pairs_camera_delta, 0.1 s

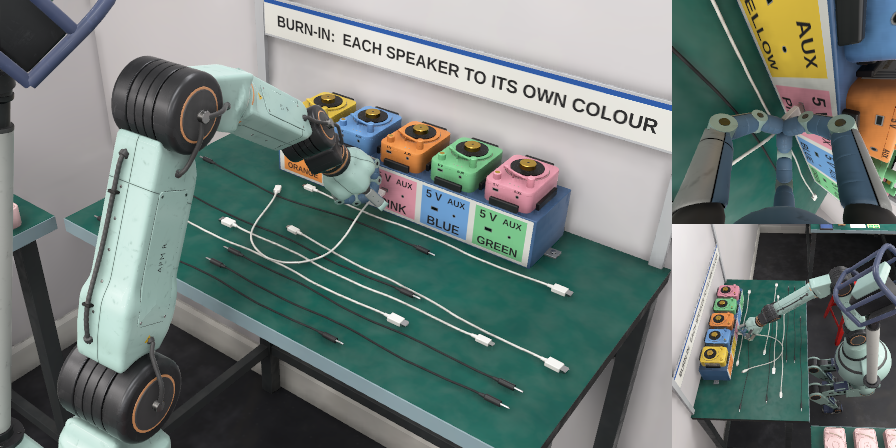R 70 -49 1508, 47 37 80, 87 -34 -35, 0, tips 0 -9 133, 5 3 131, -8 5 133. Base. Camera 828, 1 -84 -54

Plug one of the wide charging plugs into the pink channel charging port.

position x=+0 y=-2 z=+2 rotation rx=-0.3 ry=+1.8 rz=+0.7 grip=-1 thumb thumb_x=+0 thumb_y=+4 thumb_z=-3 index index_x=-3 index_y=-2 index_z=-2 middle middle_x=+5 middle_y=-4 middle_z=-4 | base forward=+0 left=+0 turn_left=+0.0
